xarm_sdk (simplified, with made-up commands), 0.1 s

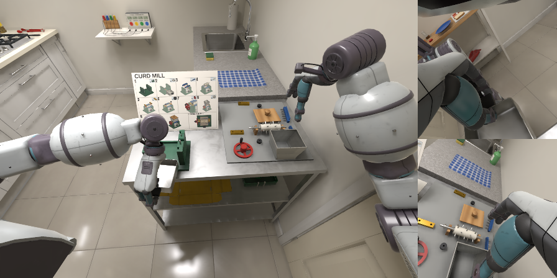R 658 -218 1165, 0 0 -100, 100 0 0, 119, tips 21 -14 152, 30 130 154, 6 130 155. L 338 258 953, 1 1 -100, 100 6 1, 27, tips 22 -33 153, 29 -80 154, 6 -80 154. Base. Camera 105 13 1546, 65 11 -75, 16 -99 0
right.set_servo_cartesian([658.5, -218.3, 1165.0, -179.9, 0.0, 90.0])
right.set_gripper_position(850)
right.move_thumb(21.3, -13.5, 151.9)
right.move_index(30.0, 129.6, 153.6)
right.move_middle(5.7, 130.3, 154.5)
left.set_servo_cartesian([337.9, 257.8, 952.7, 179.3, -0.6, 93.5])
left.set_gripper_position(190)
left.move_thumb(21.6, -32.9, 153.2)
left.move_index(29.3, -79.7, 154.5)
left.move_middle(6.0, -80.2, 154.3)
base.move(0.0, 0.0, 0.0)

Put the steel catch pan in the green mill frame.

right.set_servo_cartesian([658.3, -218.3, 1165.2, -180.0, 0.0, 90.0])
left.set_servo_cartesian([340.3, 262.2, 952.7, 179.1, -0.7, 93.5])
left.set_gripper_position(84)
left.move_thumb(25.5, -68.7, 140.3)
left.move_index(29.0, -57.1, 146.6)
left.move_middle(6.5, -70.1, 150.3)
